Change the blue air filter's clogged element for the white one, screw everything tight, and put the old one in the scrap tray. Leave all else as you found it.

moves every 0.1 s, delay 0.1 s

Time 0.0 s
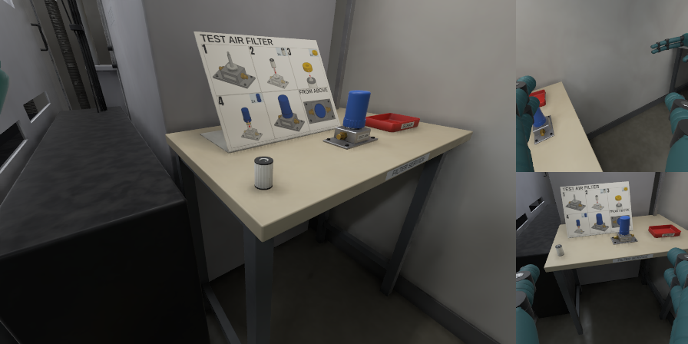C525 R596483270457522588590501544126t500425646i512574647m488574647e598470149 L505462319598515514511518402126t500575645i512426647m488426647e449518274 E491526

hold
R500495499501500500500 L500494499501500500500e487496501
R501484496504500501500e501501494 L501484497502500500500e468484499
R501472492507500501500e502502490 L500478496e459473494
R501469490508500501500e503504488 L500480498e461469489
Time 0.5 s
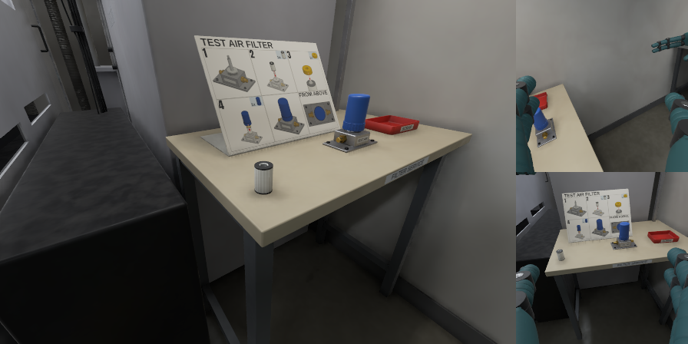C526 R598481265456517588589500545126t500425646i512574647m488574647e601474144 L506460313598515516513520403126t500575645i512426647m488426647e444518269 E491526

R501476491507500501500e503505490 L500491502499500500500e466475488
R501489495504500501500e502503495 L497503505498500501500e470486492
R495496498500500500500e498501500 L498500498499501499500 B500500499
Re498502499 B500500499
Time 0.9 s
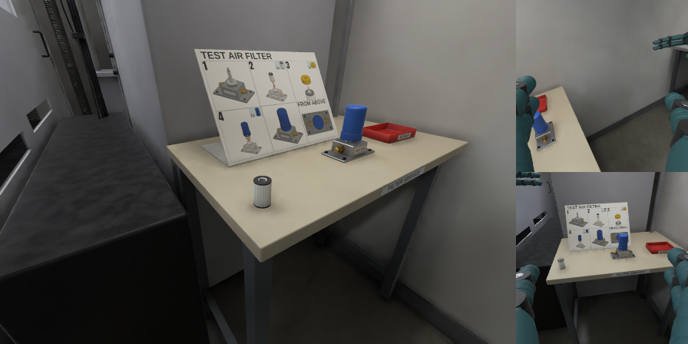C526 R602482264455513589589498545126t500425646i512574647m488574647e604481142 L510464313598515515512519403126t500575645i512426647m488426647e438518267 E491526

R498497500501500499500 L499495498
R498499500 L500495498
hold
hold
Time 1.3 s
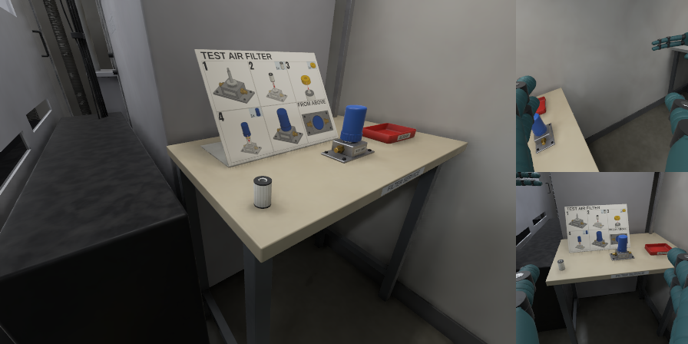C526 R602481264456512589589497545126t500425646i512574647m488574647e605482142 L510463313598515515512519403126t500575645i512426647m488426647e439517267 E491526

R498501501500499501500
R496503502499498502500
R494506504498497504500e506508505
R491510505497495505500e508515509
R489513507496493506500e512518512
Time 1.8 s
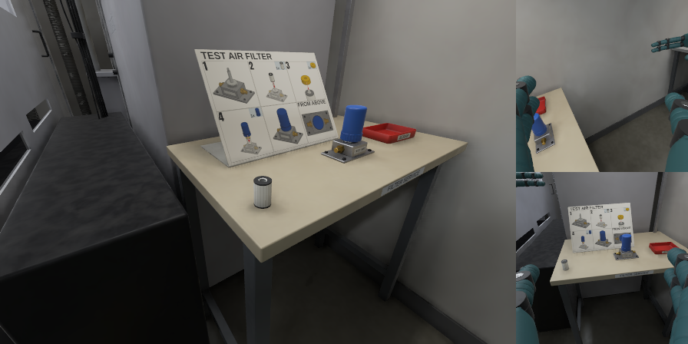C526 R600483265452512587587502548126t500425646i512574647m488574647e607486144 L511463313598515515512519403126t500575645i512426647m488426647e439517267 E491526

R486516508494492507500e514520515
R483519510493491508500e516523518
R480522511491489508500e518525523
R477524512489488508500e519526527
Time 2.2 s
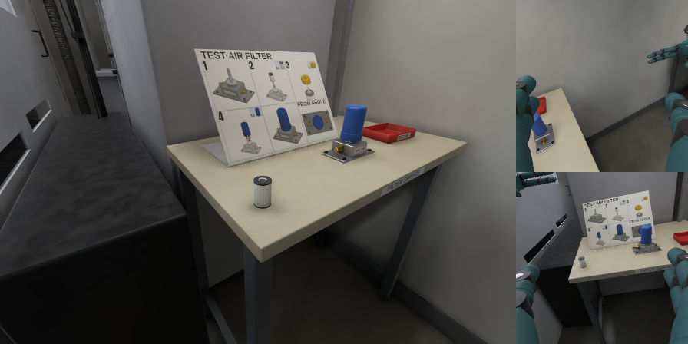C526 R593491269439513578579517559126t500425646i512574647m488574647e614496153 L510462313598515515512519403126t500575645i512426647m488426647e439517267 E491526

R475526513488487507500e519527532
R473526514486486505500e520527536
R472528515484487503500e519526541
R471529516483487501500e519525544
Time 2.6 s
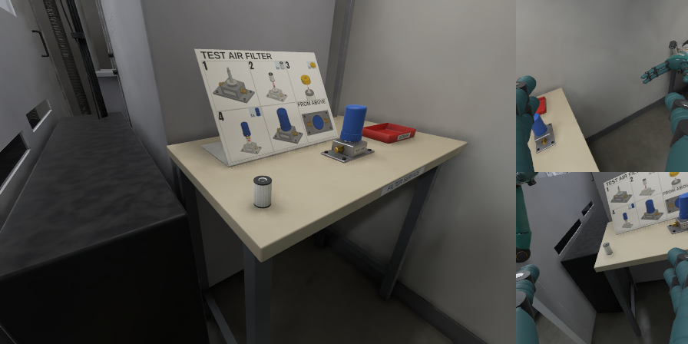C526 R583502273425518563565535567126t500425646i512574647m488574647e620506164 L510463313598515515512519403126t500575645i512426647m488426647e439517267 E491526

R472530516482488498500e516523548
R474530517481489495500e516518553
R477528519480491492500e515515554
R481529519480494489500e513509555
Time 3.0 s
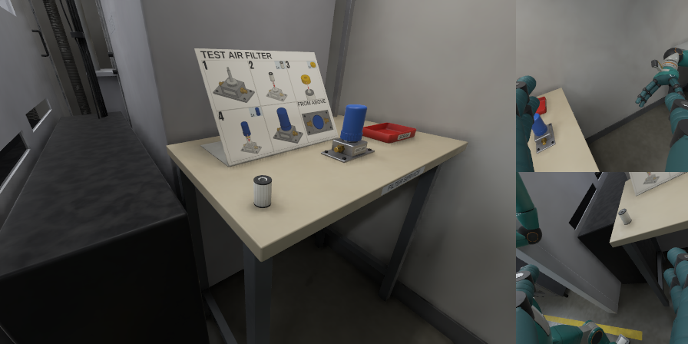C526 R571515280415534541553552567126t500425646i512574647m488574647e627516185 L510462313598515515512520403126t500575645i512426647m488426647e439516267 E491526

R485527521482497486500e510505556
R490524523483500483500e508502556
R495521526485503481500e507497556
R500517527487506480500e505492553
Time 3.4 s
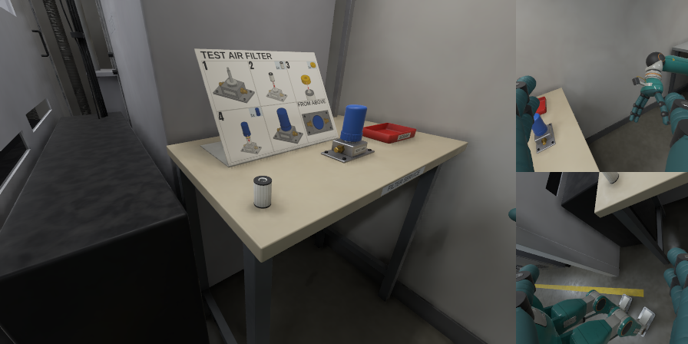C526 R564528289423559523561559553126t500425646i512574647m488574647e631520210 L510462313598515515512520403126t500575645i512426647m488426647e439517267 E491526

R505512529489509479500e503489550
R510507530492512479500e502486546
R514503530495515480500e501484541
R516498530497516481500e500483537
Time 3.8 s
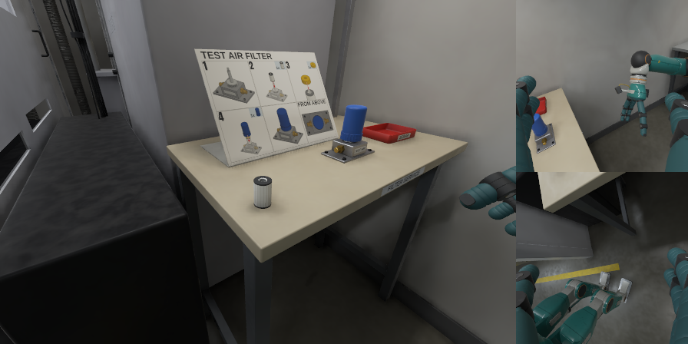C526 R568536304452585519585541532126t500425646i512574647m488574647e633514237 L510463313598515515512519403126t500575645i512426647m488426647e439517267 E491526

R518493530499517482500e499481534
R519489528502517484500
R518487525503516486500
R517486521504515488500
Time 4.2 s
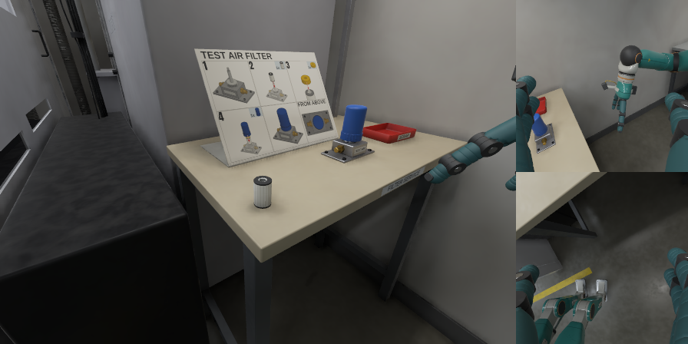C526 R576533315478594526597520511126t500425646i512574647m488574647e633507247 L510462313598515515512520403126t500575645i512426647m488426647e439517267 E491526

R516486519504514490500
R513487515504512492500
R510488512504509493500
R507491508503507495500
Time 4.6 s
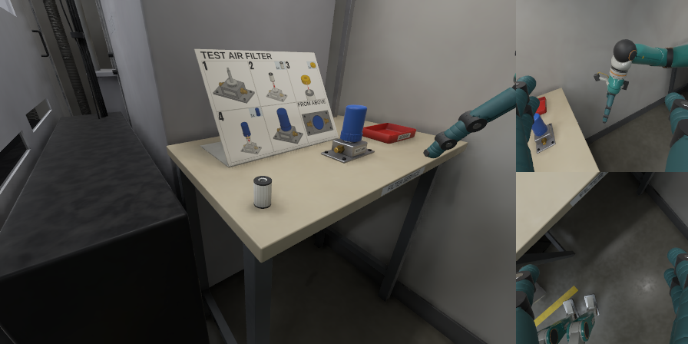C526 R583528324499594534599504490126t500425646i512574647m488574647e632501255 L510463313598515515512520403126t500575645i512426647m488426647e439517267 E491526

R504494504502504497500
R502497502
hold
hold
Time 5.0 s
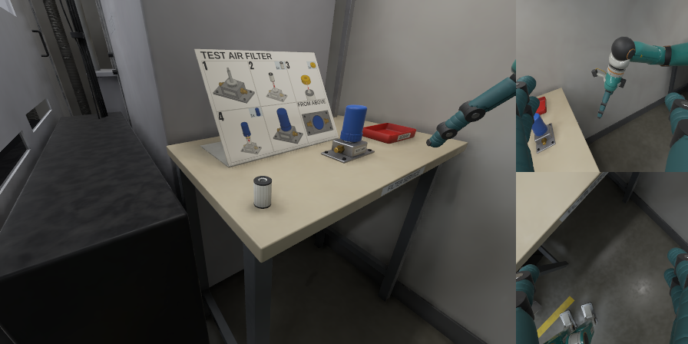C526 R586525327506593537599500484126t500425646i512574647m488574647e631499257 L510463313598515515512520403126t500575645i512426647m488426647e439517267 E491526

hold
hold
hold
R498499499
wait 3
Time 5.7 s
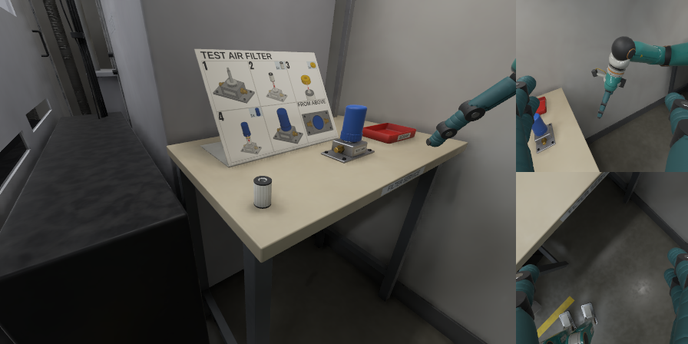C526 R586525327506593537599500484126t500425646i512574647m488574647e631499257 L510463313598515515512520403126t500575645i512426647m488426647e439517267 E491526

B501499500
B502496501
B504493503
B507489504
B509485505
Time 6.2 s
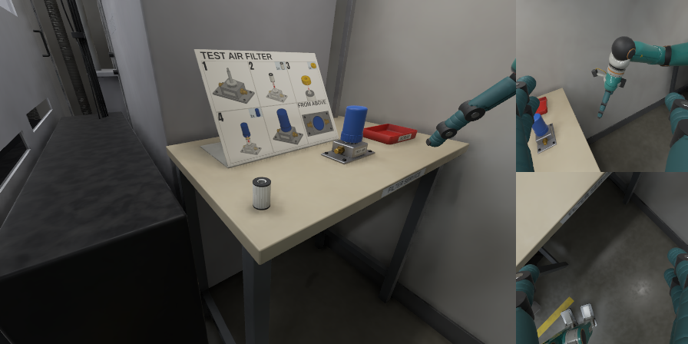C526 R586524327506593537599500484126t500425646i512574647m488574647e632499258 L511462313598515515512520403126t500575645i512426647m488426647e439517267 E491526

B511482506
B512479507
B514476508
B516473509
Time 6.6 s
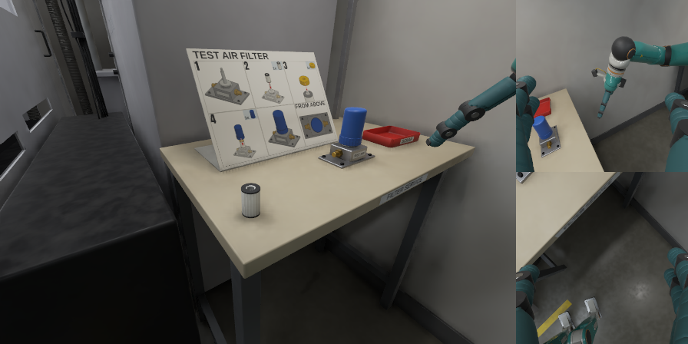C526 R587521326507593537599500483126t500425646i512574647m488574647e631496256 L511459313598515514511520403126t500575645i512426647m488426647e439514267 E491526

B517471510
B519469511
B520467511
B521466512
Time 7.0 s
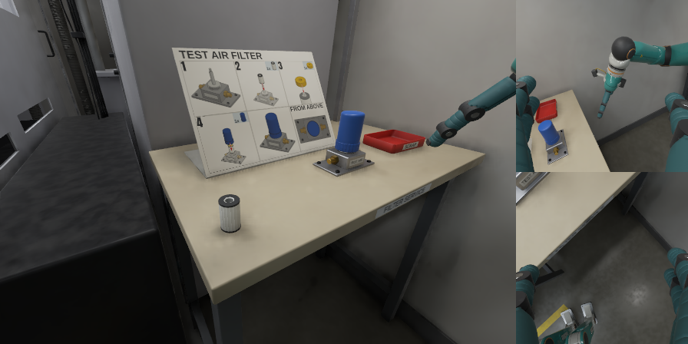C526 R587524326506593537599500484126t500425646i512574647m488574647e632499257 L511462312598515515512520403126t500575645i512426647m488426647e440517267 E491526

B521465512
B522463513
B522462513
B522462513
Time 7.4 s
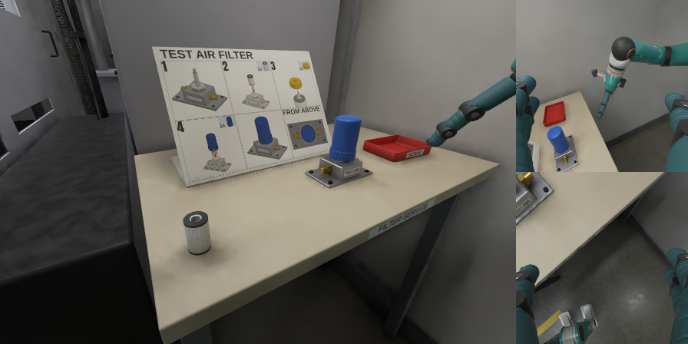C526 R583526325506593537599500484126t500425646i512574647m488574647e627500254 L507464311598515515512520403126t500575645i512426647m488426647e435518264 E491526

B523462513
B523463513
B522464512
B521465512
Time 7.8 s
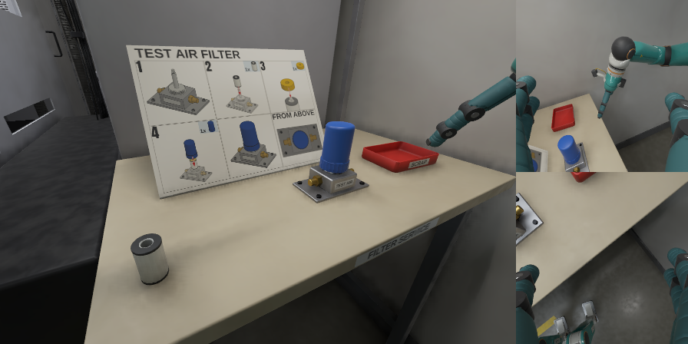C526 R580522329506593537599500484126t500425646i512574647m488574647e624497258 L505460315598515515512520403126t500575645i512426647m488426647e432515268 E491526

B520466512
B519468511
B518470510
B517472509
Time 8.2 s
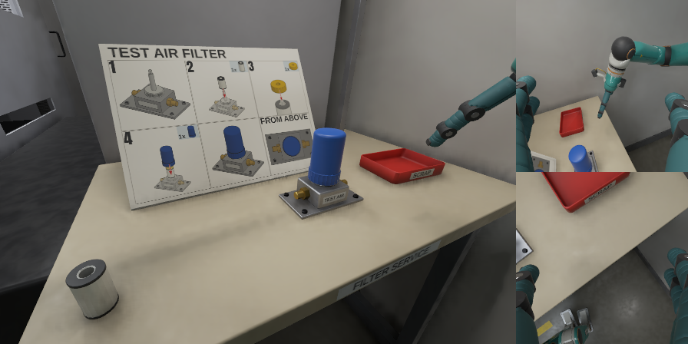C526 R583525325506593537599500484126t500425646i512574647m488574647e627499254 L507462311598515515512520403126t500575645i512426647m488426647e434517265 E491526

B515474509
B514477508
B512480507
B510484506
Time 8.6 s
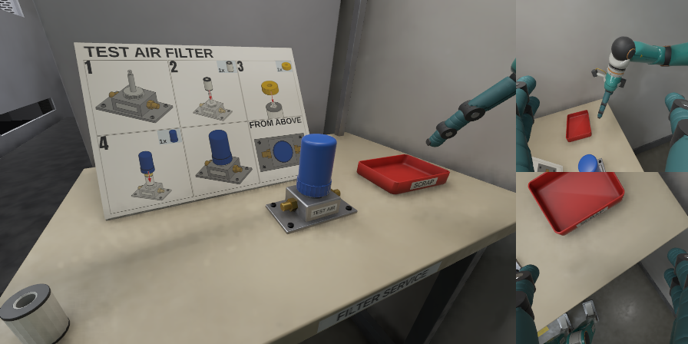C526 R583524326506593537599500485126t500425646i512574647m488574647e628499256 L508462311598515516513520403126t500575645i512426647m488426647e436517264 E491526

B508487505
B506490503
B503493502
hold
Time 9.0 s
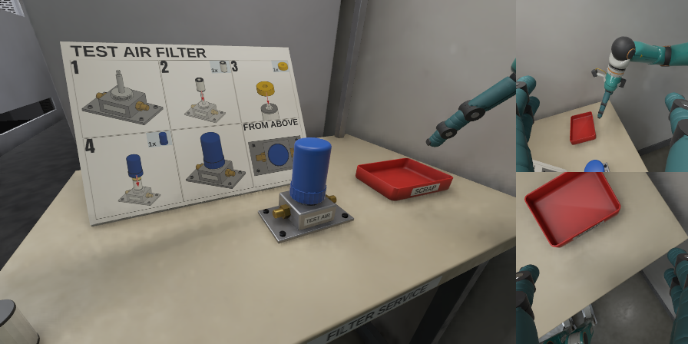C526 R584525320507593536598500482126t500425646i512574647m488574647e629499249 L509463307598515513510519402126t500575645i512426647m488426647e436517262 E491526

hold
hold
hold
hold
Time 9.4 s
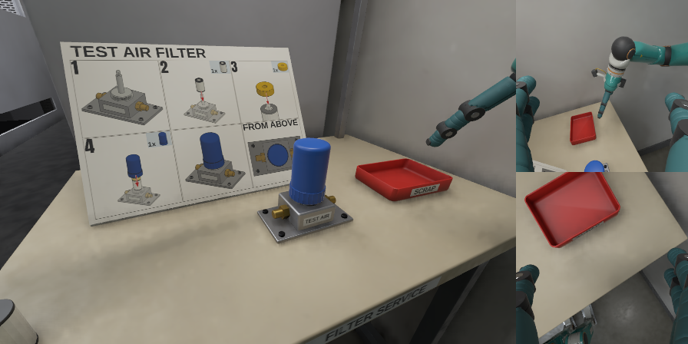C526 R584525319507593537598500482126t500425646i512574647m488574647e629500249 L509463307598515513510520402126t500575645i512426647m488426647e437517262 E491526

hold
hold
hold
E504504
E518519
